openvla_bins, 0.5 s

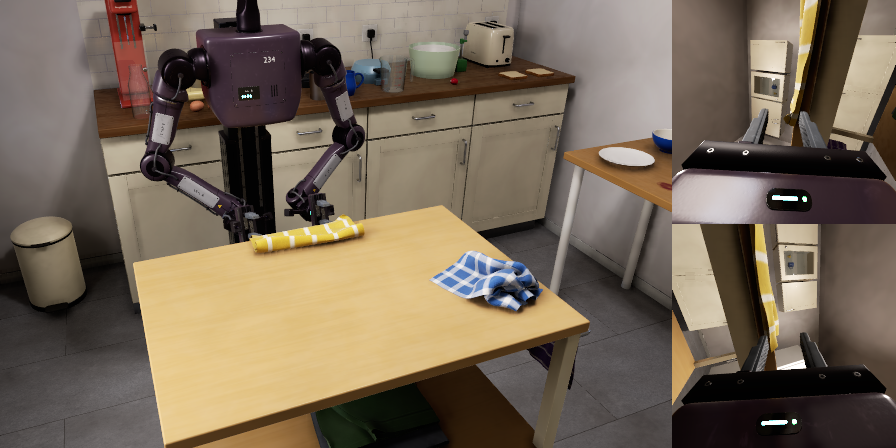R -226 8 1658, 42 6 -90, -14 -98 -13, 45. L -27 -30 1730, 27 9 -96, 14 98 13, 44. Base. Camera 1597, 0 -88 -47

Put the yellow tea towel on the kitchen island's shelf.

134 136 114 128 127 128 105 134 136 114 128 128 127 103 128 128 128
